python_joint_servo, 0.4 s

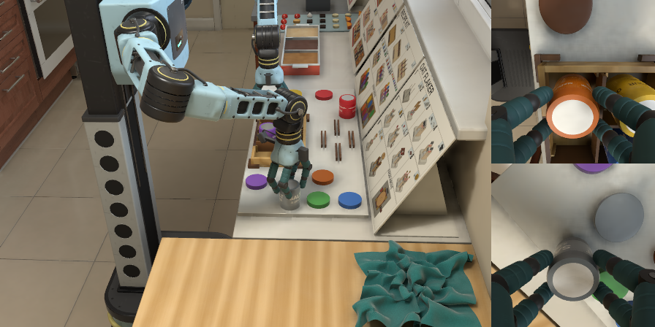R joints 93 69 -115 110 82 -69 -13, 422 -316 830, 0 0 -100, 57 82 0, 37, tips 19 -27 131, 19 27 131, -19 27 131, -19 -27 131. L joints 86 40 -108 123 -105 74 86, 349 100 835, 1 0 -100, 100 0 1, 37, tips 19 26 131, 19 -27 131, -19 -27 130, -19 27 131. Torso joints 683. Base. Camera 480 -1524 1673, -11 84 -54, 99 10 -5
right.servo_j([1.618, 1.211, -2.005, 1.929, 1.439, -1.199, -0.219])
right.gripper.move(0.037)
right.move_thumb(0.019, -0.027, 0.131)
right.move_index(0.019, 0.027, 0.131)
right.move_middle(-0.019, 0.027, 0.131)
right.move_ring(-0.019, -0.027, 0.131)
left.servo_j([1.493, 0.690, -1.888, 2.146, -1.837, 1.296, 1.502])
left.gripper.move(0.037)
left.move_thumb(0.019, 0.026, 0.131)
left.move_index(0.019, -0.027, 0.131)
left.move_middle(-0.019, -0.027, 0.130)
left.move_ring(-0.019, 0.027, 0.131)
torso.move(0.683)
base.move(0.000, 0.000, 0.000)

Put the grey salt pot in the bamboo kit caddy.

right.servo_j([1.662, 1.191, -1.959, 2.047, 1.455, -1.284, 0.094])
right.gripper.move(0.018)
right.move_thumb(0.019, -0.015, 0.128)
right.move_index(0.019, 0.008, 0.126)
right.move_middle(-0.019, 0.009, 0.126)
right.move_ring(-0.019, -0.008, 0.126)
left.servo_j([1.597, 0.718, -1.835, 2.164, -1.704, 1.351, 1.457])
left.gripper.move(0.048)
left.move_thumb(0.019, 0.032, 0.131)
left.move_index(0.019, -0.032, 0.131)
left.move_middle(-0.019, -0.032, 0.130)
left.move_ring(-0.019, 0.033, 0.131)
